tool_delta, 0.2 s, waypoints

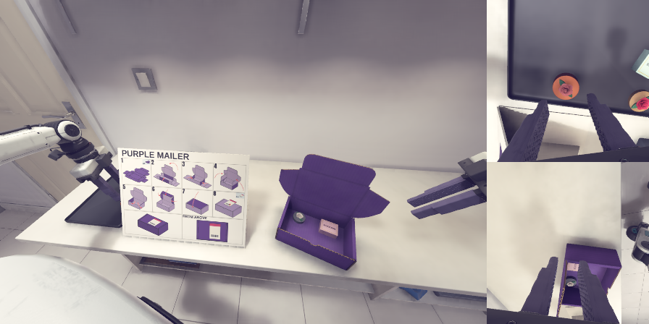R 459 363 269, -40 90 19, -45 -1 -89, 30. L -465 475 427, 17 98 4, -20 0 98, 57. Base. Head 26 38. Camera 553, 0 62 79, 100 0 0

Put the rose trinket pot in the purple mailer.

R500500500 L510498553500500500500 B500500499
